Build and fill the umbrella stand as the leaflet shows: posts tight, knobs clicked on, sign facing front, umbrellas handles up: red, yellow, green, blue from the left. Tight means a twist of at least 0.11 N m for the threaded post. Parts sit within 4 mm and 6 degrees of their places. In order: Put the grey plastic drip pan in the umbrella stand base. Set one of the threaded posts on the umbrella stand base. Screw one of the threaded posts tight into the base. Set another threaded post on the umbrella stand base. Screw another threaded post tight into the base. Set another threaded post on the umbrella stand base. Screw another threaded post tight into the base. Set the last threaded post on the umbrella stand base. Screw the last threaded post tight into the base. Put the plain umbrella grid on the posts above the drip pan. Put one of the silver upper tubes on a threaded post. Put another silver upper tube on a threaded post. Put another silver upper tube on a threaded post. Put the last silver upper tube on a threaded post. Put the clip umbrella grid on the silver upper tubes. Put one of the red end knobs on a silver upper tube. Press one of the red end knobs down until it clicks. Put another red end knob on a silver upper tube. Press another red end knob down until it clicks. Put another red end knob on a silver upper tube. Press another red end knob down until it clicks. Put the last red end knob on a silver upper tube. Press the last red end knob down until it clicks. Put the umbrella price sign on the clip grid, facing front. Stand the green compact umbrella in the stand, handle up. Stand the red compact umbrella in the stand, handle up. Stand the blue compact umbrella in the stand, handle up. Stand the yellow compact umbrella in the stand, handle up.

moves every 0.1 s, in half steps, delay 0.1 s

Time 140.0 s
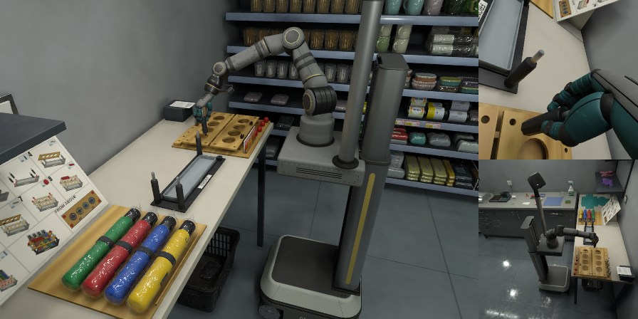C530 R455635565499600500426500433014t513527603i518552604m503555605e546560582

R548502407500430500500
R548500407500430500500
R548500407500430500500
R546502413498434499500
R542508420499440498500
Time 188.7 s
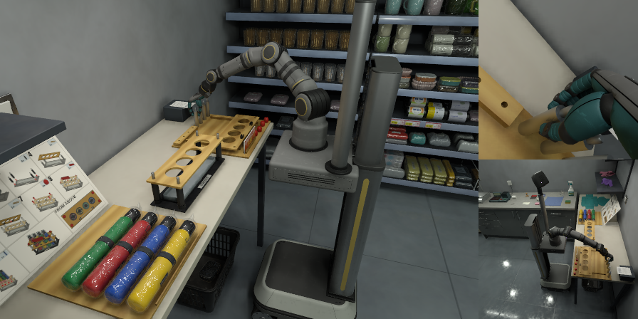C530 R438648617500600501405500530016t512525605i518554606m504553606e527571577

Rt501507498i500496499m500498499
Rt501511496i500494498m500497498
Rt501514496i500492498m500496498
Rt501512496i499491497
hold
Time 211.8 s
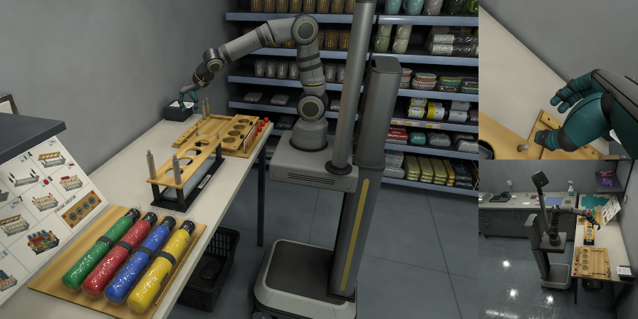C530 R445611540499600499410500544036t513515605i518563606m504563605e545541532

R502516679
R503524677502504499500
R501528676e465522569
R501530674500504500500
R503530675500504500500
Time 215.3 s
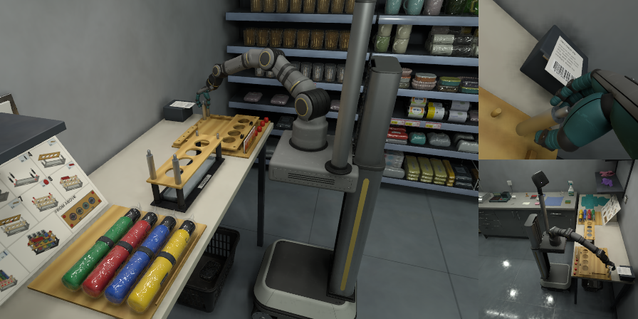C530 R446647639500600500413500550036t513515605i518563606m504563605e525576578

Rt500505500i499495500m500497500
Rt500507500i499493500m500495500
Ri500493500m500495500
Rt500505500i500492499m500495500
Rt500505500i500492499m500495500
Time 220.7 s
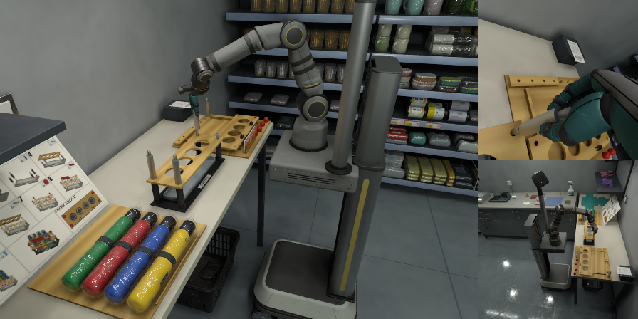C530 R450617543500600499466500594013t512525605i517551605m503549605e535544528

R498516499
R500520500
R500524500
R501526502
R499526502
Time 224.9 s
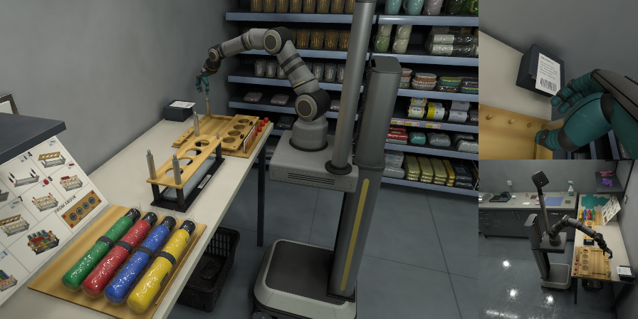C530 R449623625501600499430501571036t512515605i518564606m503564605e527554558

R502548649501478502500
R502562610501484502500
R502566569
R502552532
hold
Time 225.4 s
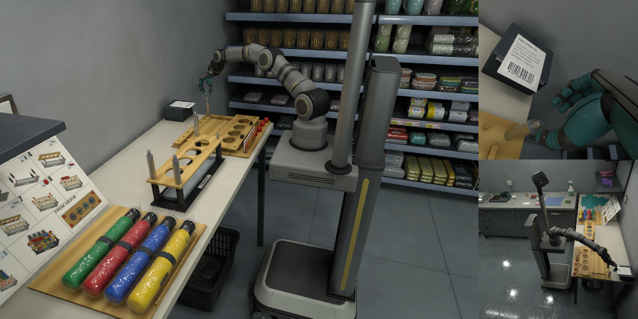C530 R449633650500600500421500562036t512515605i518564606m503564605e524576578

hold
R499504502500500500500
hold
hold
R498498499
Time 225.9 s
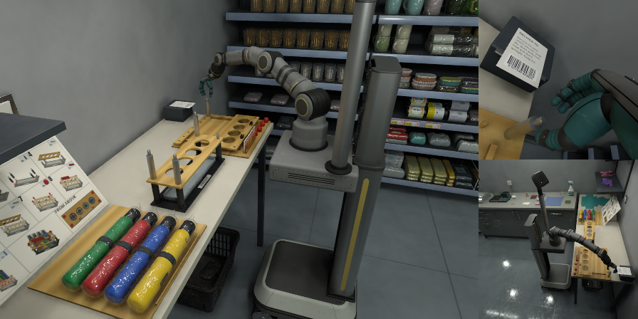C530 R449636651500600500421500562036t512515605i518564606m503564605e524579579

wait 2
R501526498
R499552498500498500500
R500570500
R500570500
R500548500
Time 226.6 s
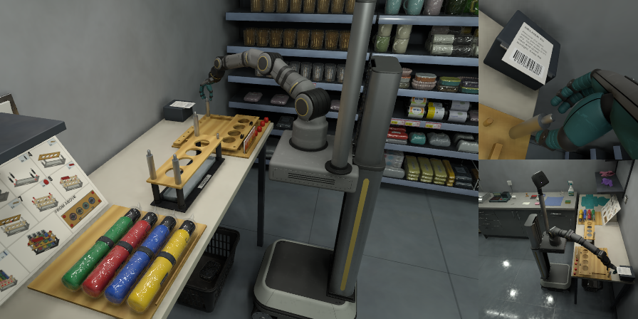C530 R449642650500600500421500561036t512515605i518564606m503564605e523581580

hold
hold
Rt500505500i500496500m501497500
Rt500508500i500494500m501495500
Ri500494500m500495500
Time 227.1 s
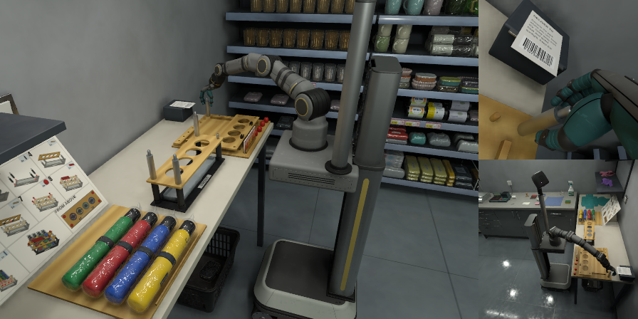C530 R449648650500600500421500561035t512516605i518563606m503563605e523583581

R500500500t500506500i500494500m500495500
Rt500505500i500494500m500495500
Rt500505500i500494500m500495500
Rt500505500i500494500m500495500
Rt500501500i500499500m500495500
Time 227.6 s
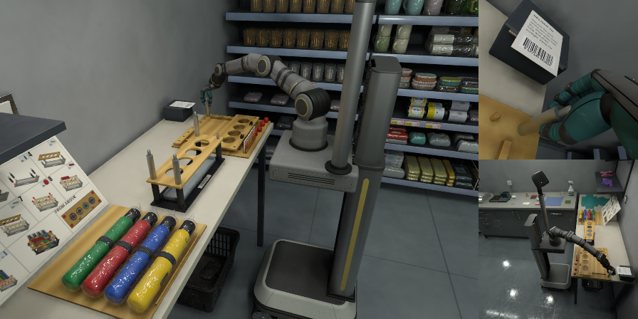C530 R449648650500600500421500561017t512525605i518554606m504555605e523583581

Ri500499499m500495500
Rm500494500
Rt501508498i500494499m500499499
Rt501513497i500492499
Ri500492498m500499498
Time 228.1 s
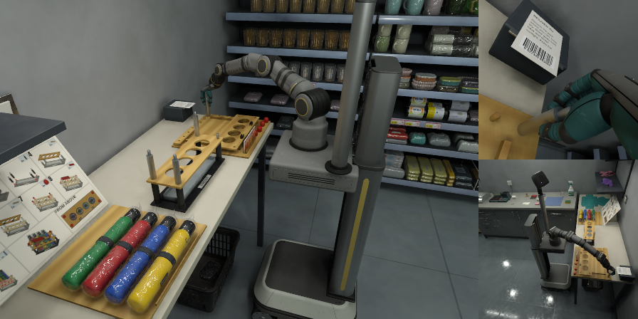C530 R449648650500600500421500561015t512524605i518553606m503550606e523583581

hold
Rt501510497
Rm500497499
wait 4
R501498498
hold
hold
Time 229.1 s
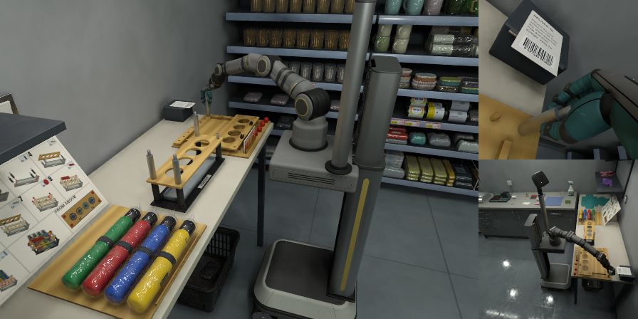C530 R449648650500600500421500561013t512526605i519552606m503551605e523583581

hold
R500472500
R501442498
R501412488
R503396472
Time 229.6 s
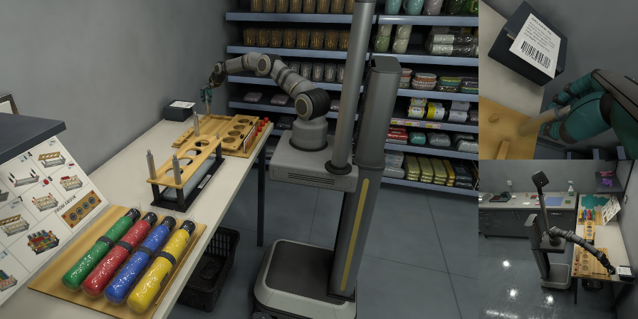C530 R449645650500600500421500561013t512526605i519552606m503551605e523581580

R505394443500492500500e532416467
R511400414500484500500
R516420384500472500500t502512497i499492498
R520438363501462498500t502513496i499491497m501496498
R524456349499454498500t502514496i499490497
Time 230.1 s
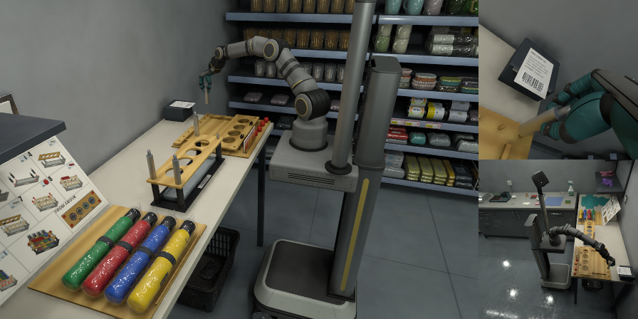C530 R450625638499600500417499555013t512526605i519552606m503551605e530564573

R525464343499448498500
R526468341498446499500
R526468339498446499500
R525470343499448498500
R525474351499450498500
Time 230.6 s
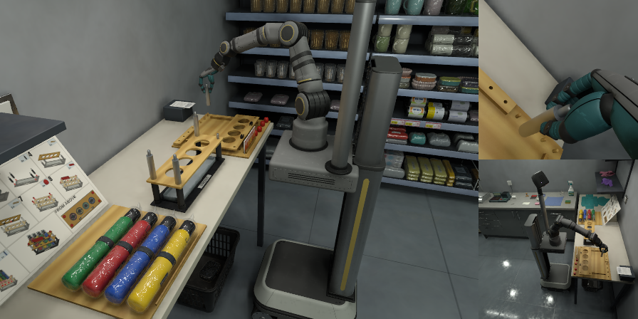C530 R455617607499600500403499524013t512526605i519552606m504551605e543549560

R520486377499458498500
R515500407498468499500
R509506444
hold
R501502490498496499500
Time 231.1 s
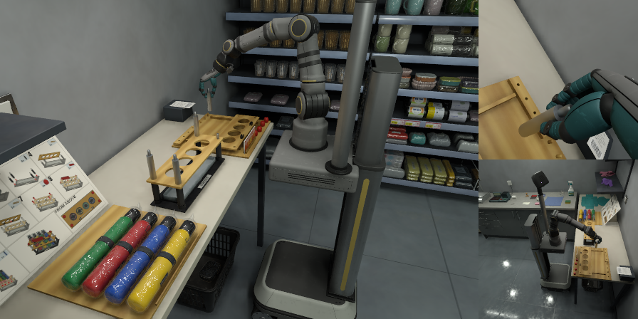C530 R459614584500600501400500498013t512526605i519552606m504551605e549543549

R501500498
hold
hold
B498503500
B493512500
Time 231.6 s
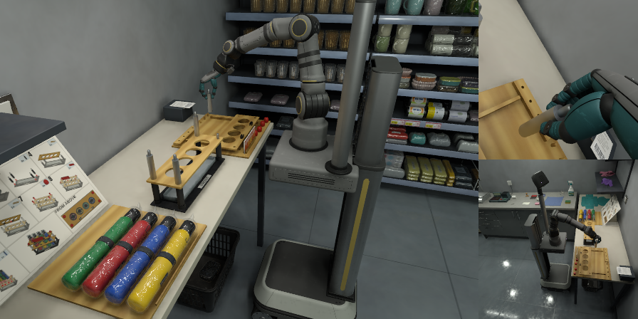C530 R459614582500600500400500496013t512526605i519552606m504551605e549543549

B486524500
B479535500
B474544500
B471550501
B470552501
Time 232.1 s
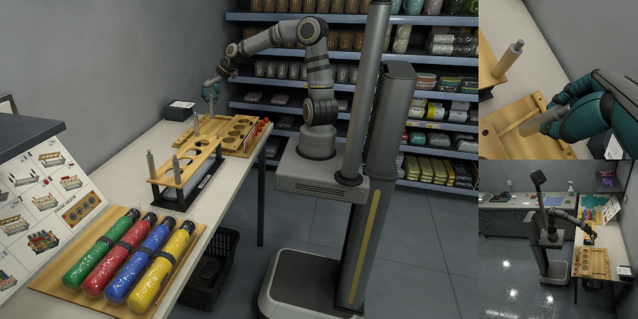C530 R464614563500600500400500496013t512526605i519552606m504551605e553543533

B471550500
B474545500
B478536500
B484526500
B492514500
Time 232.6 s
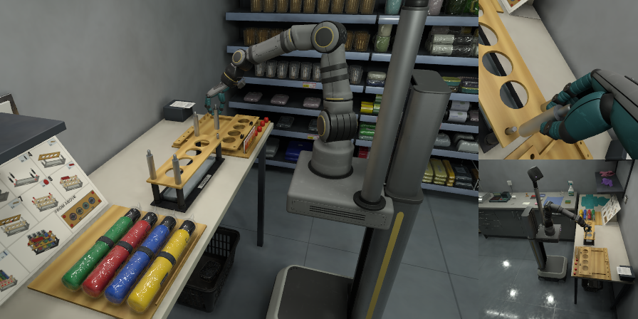C530 R470614535500600500400500496013t512526605i519552606m504551605e560543504

hold
hold
hold
Rt503513496
hold
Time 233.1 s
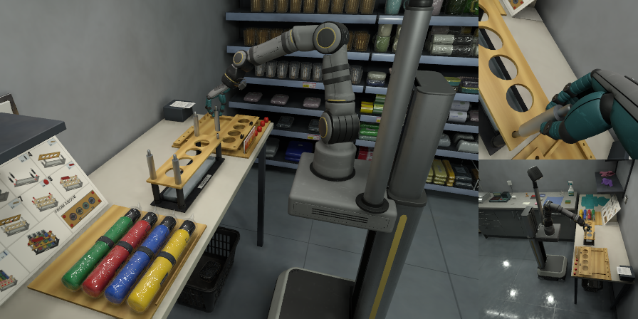C530 R471614534500600500400500496013t512526605i519552606m504551605e560543500

hold
R499500502
R499504504498500501500
R500510506495500503500
R499516510493500502500
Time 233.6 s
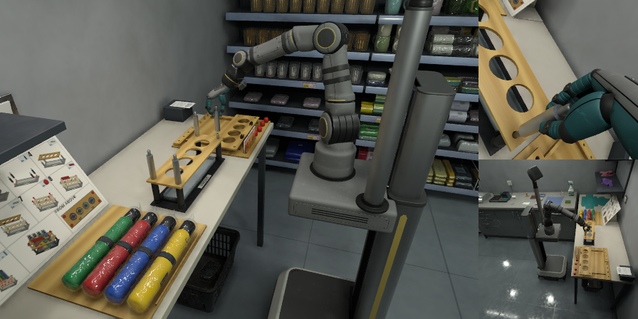C530 R471615534500600499400500496013t514526605i519552606m504551605e560543500

R501518511493500502500
R500516508
R501516504496500501500
R499520502
R499524502
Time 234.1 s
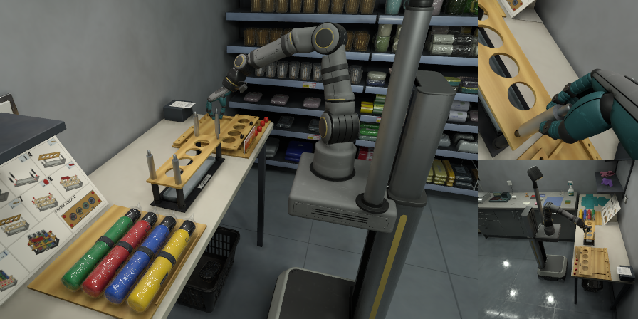C530 R471618535499600495400498496013t514526605i519552606m504551605e560544504

R500526500500500500500
R500526500
R500522500
R500516500
R499510502t501513496i498489496m500497499
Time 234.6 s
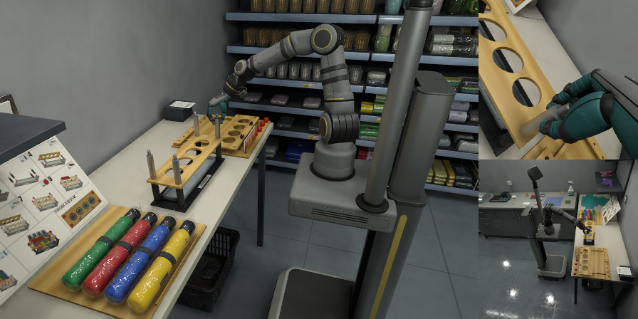C530 R471623535499600495400498496013t514526605i519552606m504551605e560545506

hold
hold
hold
R500502500t500507498i500495498m500499499
Rt501500500i501500500m501500500
Rt500499500i500501500m500501500
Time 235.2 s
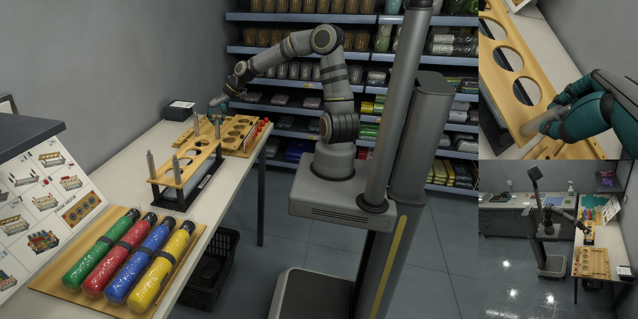C530 R471624535498600495400498496013t513526605i517552606m504551605e560545507

Rt500498500i500501500m500502500
Rt500498500i499502500m500502500
Rt500497500i500503500m500503500
Rt500493499i500508499m500508500
Rt500491499i500509499m500510500
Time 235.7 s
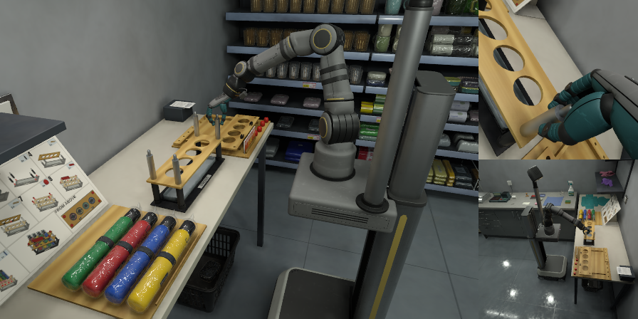C530 R471624535499600495400498496019t513523605i518555606m504554605e560545507

hold
Rt500496500i500503500
hold
Rm499500500
R500484500
R499454502
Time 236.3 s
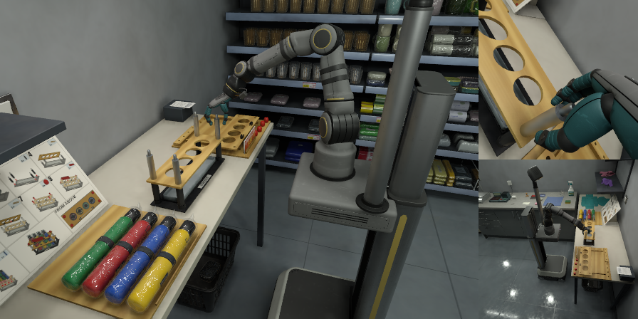C530 R471624535499600495400498496037t513514604i518564605m504564605e560545507

R502430509500506500500t500505500i500496500m500496500
R505422520500518500500i500498500m500499500
R509436536500534500500t500502500m500499500
R514462549501546498500t500502500i500499500m500499500
R519492569501564498500t500505499i500496500m500498500
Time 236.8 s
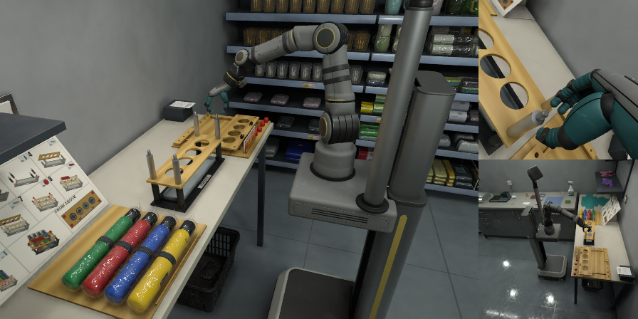C530 R472613538498600496400498504031t513518605i518562605m503562605e561543501

R524518589501582498500t500501500i500499500m501500500
R527536607501598498500t500505499i500497500m500499500
R531550618501610498500t500498500i500501500
R533558625502616499500
R534564627503618497500i500501500
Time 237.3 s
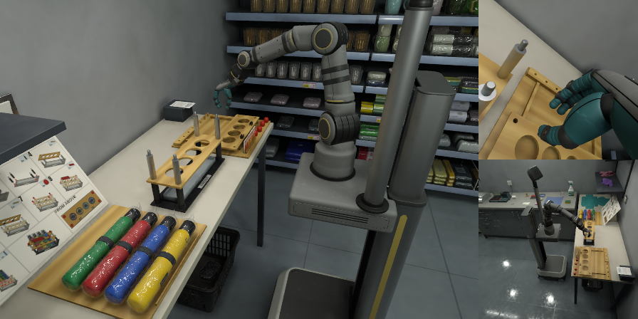C530 R477616556499600496418501558025t513522604i518559605m503560605e559543499

R534566629505618497500
R533566631505620495500
R534572627507616496500
R532580620507610496500e403588561
R528586598505590495500
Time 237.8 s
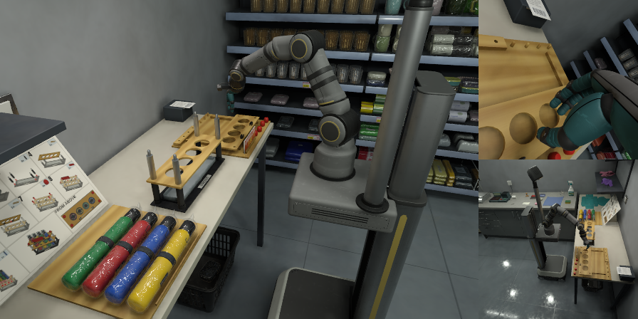C530 R484629581498600497487503599028t513519604i518560605m503560605e542551507

R519586567505562497500
R511570536503536497500
R504544516
hold
hold
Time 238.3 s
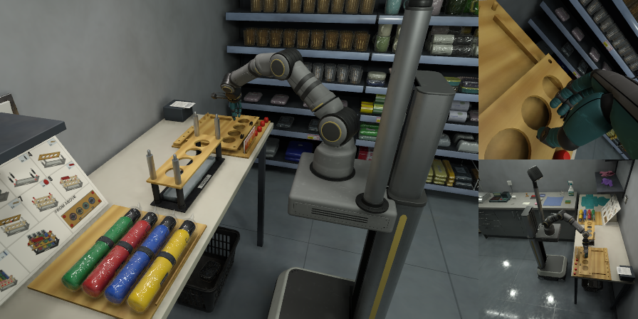C530 R487644595500600500530500595028t513519604i518560605m503560605e530565516

R502502501
hold
R502504499
R502522499
R503542497
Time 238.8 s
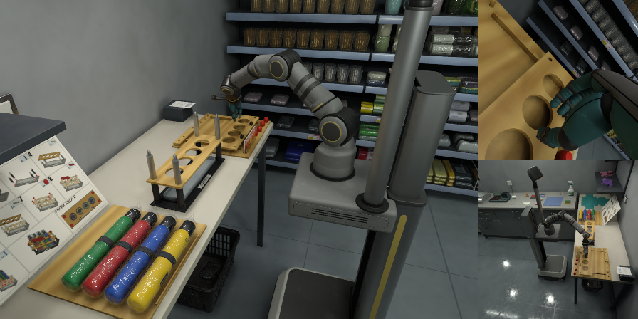C530 R488645595500600500531500595028t513519604i518560605m503560605e530566516

R503558497
R503562497
R501562498
R501558498
R500540500
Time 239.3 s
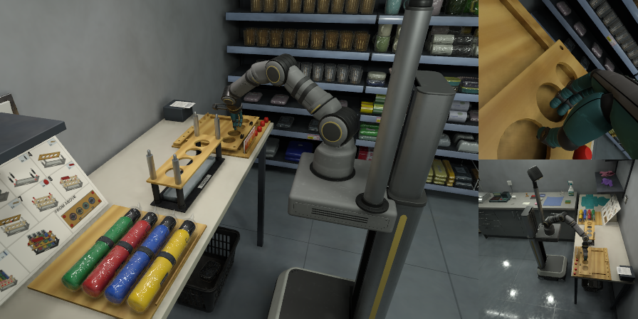C530 R488657595500600500531500595028t513519604i518560605m503560605e527570517

hold
hold
Rt500502500i500498500m500498500
Rt500504500i500495500m500496500
Rm500496500
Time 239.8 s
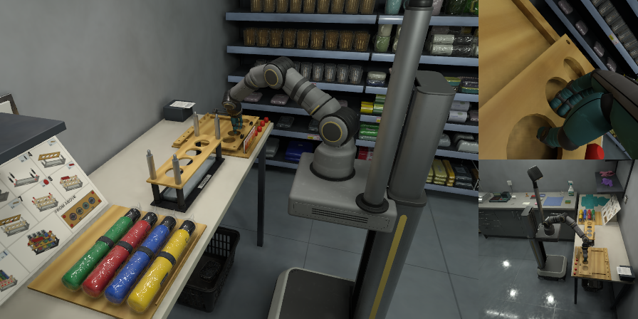C530 R488661595500600500531500595027t513520604i518559605m503559605e526573518

Rt500503500i500495500m500496500
R500500500t500503500i500495500m500496500
Rt500503500i500495500m500496500
Rt499503500i500495500m500496500
Rt499503500i500495500m500495500
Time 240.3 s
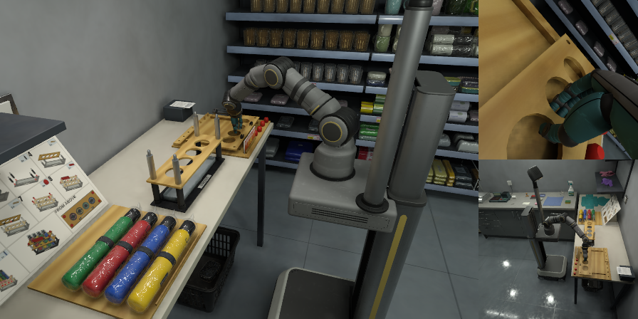C530 R488661595500600500531500595015t513525604i518551605m503553605e526573518

Rt500503500i500499500m500495500
Rt500503500m500495500
Rt500504500m500499500
Rt500501500i500497500
Rt501505499i500495499m500498499
Rt501508497i500492497m501496498
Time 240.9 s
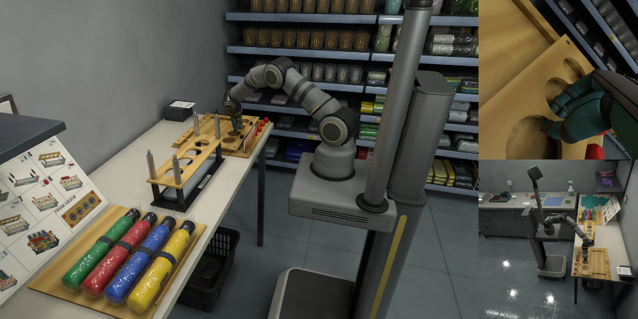C530 R488661595500600500531500595009t513528605i518550606m503549606e526573518

Rt501509497m501495498
Rt501510497i499492497m500494498
Ri499493498m500495498
hold
Rt501511497
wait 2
R500466500
R500432500
R500400500
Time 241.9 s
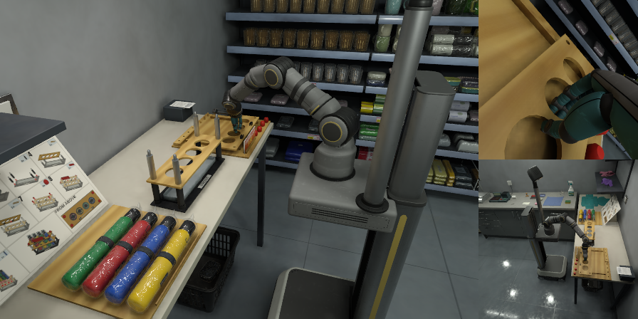C530 R488660594500600500531500595007t513528604i518547605m504548605e526572518

R502384501
R502378501
R502376501
R500378500
R500378500e530468489
